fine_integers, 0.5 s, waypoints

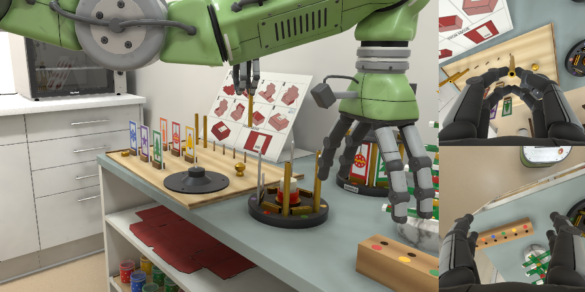R 485 -330 176, 0 0 -100, 0 100 0, 126, tips 18 -74 147, 18 74 147, -18 74 147, -18 -74 147. L 585 317 230, 0 1 -100, -9 -100 -1, 6, tips 18 11 146, 18 -11 147, -18 -5 145, -18 5 145. Base. Camera 145 -712 353, 32 91 -25, 94 -33 1
48515,-33043,17585,0,-31387,16,12610,1842,-7385,14667,1842,7366,14673,-1842,7366,14673,-1842,-7366,14673,58514,31738,22981,-31334,1382,-10,607,1824,1069,14620,1842,-1138,14656,-1843,-520,14504,-1843,506,14509,0,0,0

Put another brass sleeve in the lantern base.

48493,-33103,17557,-2,-31387,6,12610,1842,-7381,14669,1842,7362,14675,-1842,7362,14675,-1842,-7362,14675,55570,12327,26629,-31281,3079,-20,0,1825,-592,13749,1842,1363,13377,-1842,1543,13312,-1842,-1559,13314,6,2,0
